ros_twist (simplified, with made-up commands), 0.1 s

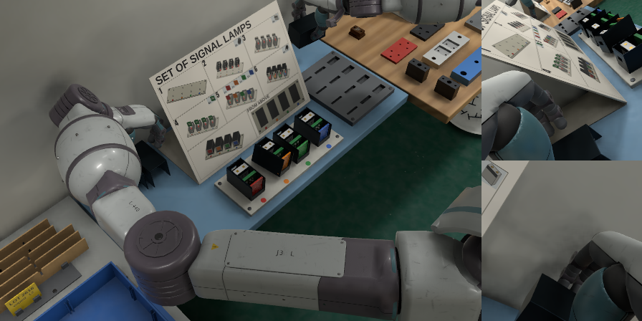R 867 -349 129, 28 -4 -96, 95 -15 29, 51, tips 22 21 153, 30 92 154, 6 92 155. L 861 259 96, 0 -4 -100, -1 100 -4, 56, tips 21 -20 153, 30 -96 155, 5 -96 155. Base. Camera 62 722 1173, 44 -44 -78, -71 -71 0

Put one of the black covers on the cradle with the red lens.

right_twist: {linear: {x: -0.219, y: 0.004, z: 0.056}, angular: {x: 0.00, y: 0.04, z: -0.55}}
right_gripper: {position: 0.036}
right_thumb: {thumb_x: 0.000, thumb_y: 0.000, thumb_z: 0.000}
right_index: {index_x: 0.000, index_y: 0.000, index_z: 0.000}
right_middle: {middle_x: 0.000, middle_y: 0.000, middle_z: 0.000}
left_twist: {linear: {x: 0.000, y: 0.000, z: 0.000}, angular: {x: 0.00, y: 0.00, z: 0.00}}
left_gripper: {position: 0.055}
left_thumb: {thumb_x: 0.000, thumb_y: 0.000, thumb_z: 0.000}
left_index: {index_x: 0.000, index_y: 0.000, index_z: 0.000}
left_middle: {middle_x: 0.000, middle_y: 0.000, middle_z: 0.000}
cmd_vel: {linear: {x: 0.000, y: 0.000}, angular: {z: 0.00}}
